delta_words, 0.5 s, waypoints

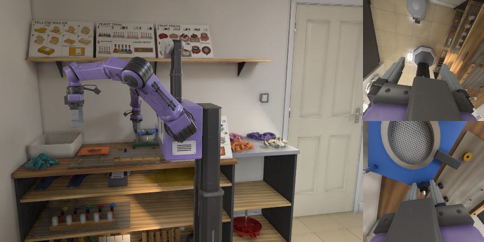R -346 436 2060, 0 100 0, 70 -1 -71, 33. L -448 209 1159, 0 100 0, -18 0 98, 94. Base. Camera 1417, 0 17 98, 100 0 0

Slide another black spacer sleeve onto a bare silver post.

R left 10 up 57 near 36 tipaway 2 tipright 2 L near 1 B500500500
